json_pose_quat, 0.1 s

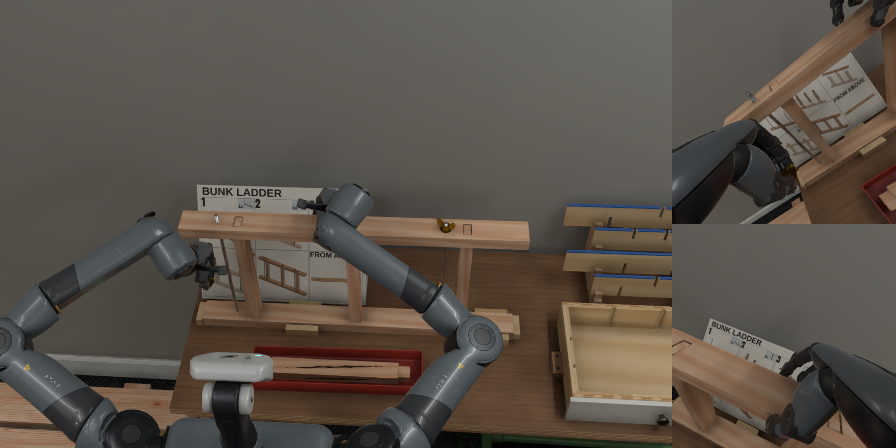R 641 -61 353, -1 36 -93, 100 -1 -1, 32, tips 16 15 124, 27 81 125, 6 45 64, -13 42 57. L 528 178 292, 0 0 -100, -100 -4 0, 8, tips 17 -34 123, 24 -58 124, 6 -59 124, -13 -42 58. Base. Camera -588 -267 1692, 68 9 -73, 8 -100 -5
{"right": {"position": [0.641, -0.061, 0.353], "rotation": [0.132, -0.700, -0.691, -0.126], "gripper": 0.032, "thumb": [0.016, 0.015, 0.124], "index": [0.027, 0.081, 0.125], "middle": [0.006, 0.045, 0.064], "ring": [-0.013, 0.042, 0.057]}, "left": {"position": [0.528, 0.178, 0.292], "rotation": [0.000, -0.722, 0.691, 0.001], "gripper": 0.008, "thumb": [0.017, -0.034, 0.123], "index": [0.024, -0.058, 0.124], "middle": [0.006, -0.059, 0.124], "ring": [-0.013, -0.042, 0.058]}, "base": [0.000, 0.000, 0.000]}

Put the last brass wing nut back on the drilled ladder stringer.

{"right": {"rotation": [0.131, -0.698, -0.693, -0.127], "gripper": 0.017, "thumb": [0.020, 0.047, 0.116], "index": [0.024, 0.048, 0.116]}, "left": {"position": [0.534, 0.176, 0.336], "rotation": [0.000, -0.722, 0.691, 0.002], "gripper": 0.000, "thumb": [0.017, -0.039, 0.122], "index": [0.024, -0.055, 0.123], "middle": [0.006, -0.057, 0.123], "ring": [-0.013, -0.042, 0.059]}}
